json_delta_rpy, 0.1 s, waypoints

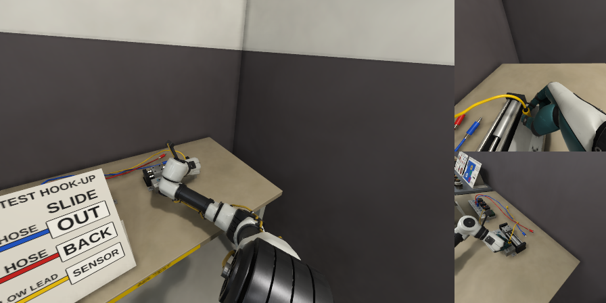R 472 -640 61, 62 -36 -70, -51 -86 0, 2, tips 18 35 124, 16 58 125, 7 45 63, -10 43 56, -22 42 51. Base. Head -67 29. Camera 60 -88 563, 30 -80 -51, -92 -38 6

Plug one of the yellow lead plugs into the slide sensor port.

{"arm": {"position": {"x": -0.9, "y": 2.6, "z": -14.2}, "rotation": {"roll": 0.5, "pitch": 0.3, "yaw": 0.0}, "grip": 0.00, "thumb": {"thumb_x": 2.9, "thumb_y": 32.4, "thumb_z": -15.8}, "index": {"index_x": 7.0, "index_y": -34.1, "index_z": -19.0}, "middle": {"middle_x": 0.0, "middle_y": 0.1, "middle_z": 0.0}, "ring": {"ring_x": -0.1, "ring_y": -0.4, "ring_z": -0.1}, "little": {"little_x": 0.4, "little_y": 0.0, "little_z": -0.1}}, "base": {"forward": 0.1, "left": 0.2, "turn_left": 0.0}, "head": {"pan": 0.1, "tilt": 0.0}}
